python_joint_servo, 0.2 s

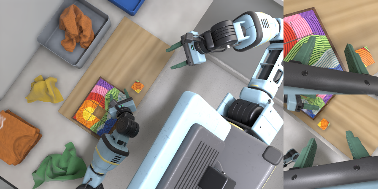R joints 153 87 -94 133 -69 63 -2, 426 -272 246, 45 54 -71, 77 -64 0, 60. L joints 109 23 -84 115 -142 71 62, 538 -35 78, 61 -41 -68, -56 -83 0, 60. Torso joints 317. Base. Camera 417 -47 993, 3 -6 -100, -82 -58 1
right.servo_j([2.675, 1.521, -1.646, 2.317, -1.209, 1.103, -0.028])
right.gripper.move(0.060)
left.servo_j([1.898, 0.406, -1.467, 2.014, -2.481, 1.236, 1.077])
left.gripper.move(0.060)
torso.move(0.317)
base.move(0.000, 0.000, 0.000)

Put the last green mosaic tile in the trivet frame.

right.servo_j([2.675, 1.522, -1.646, 2.317, -1.208, 1.102, -0.029])
left.servo_j([1.880, 0.247, -1.477, 1.988, -2.576, 1.462, 1.275])
